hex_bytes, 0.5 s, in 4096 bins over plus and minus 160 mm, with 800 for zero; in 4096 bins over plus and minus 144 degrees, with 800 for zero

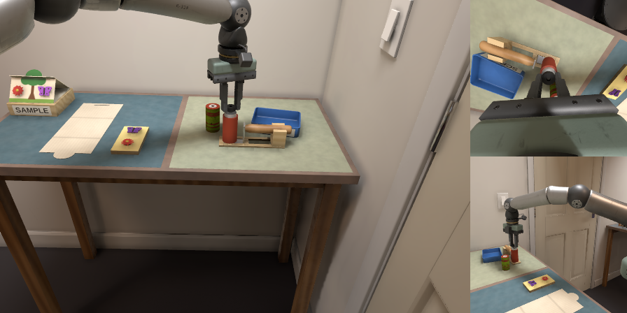R 2 356 781, 0 100 0, -91 0 -42, 26. Base. Camera 466, 2 55 84, 100 -4 0

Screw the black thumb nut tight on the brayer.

8028038047FF7FFA05FFF800800800
